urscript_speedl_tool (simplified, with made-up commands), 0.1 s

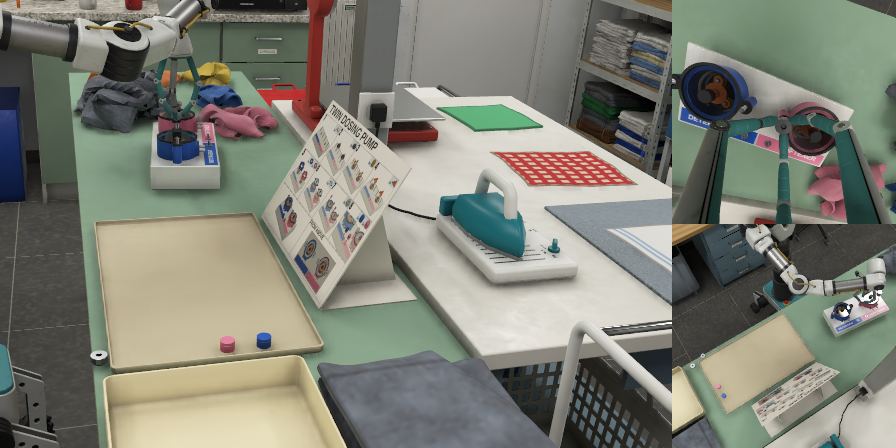R -358 624 2050, 0 100 1, -4 -1 100, 21, tips 0 -17 199, 14 8 200, -15 8 199. Base. Camera 752, 3 40 92, 100 -7 0

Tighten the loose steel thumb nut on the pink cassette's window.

speedl(in_tool([0.000, 0.000, -0.010, 0.00, 0.00, -0.53]), a=5)
rq_move(245)
set_thumb([0.000, -0.040, 0.000])
set_index([0.050, 0.030, 0.010])
set_middle([-0.040, 0.030, 0.010])
set_base([0.000, 0.000, 0.00])
